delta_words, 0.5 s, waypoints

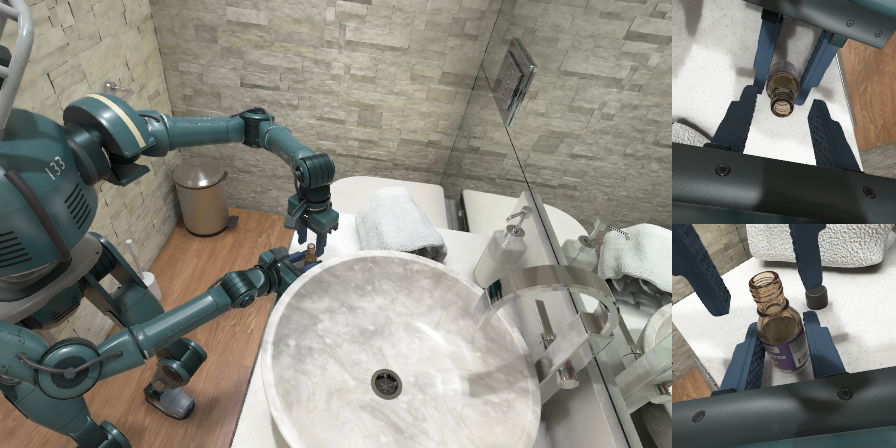R 8 718 636, 69 26 67, 69 1 -72, 33. L 4 665 636, 1 100 -1, -75 1 67, 45. Camera 1608, 6 68 73, 100 -9 0

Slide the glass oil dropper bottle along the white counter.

R right 1 away 1 tipaway 0 open 21 L right 2 close 45
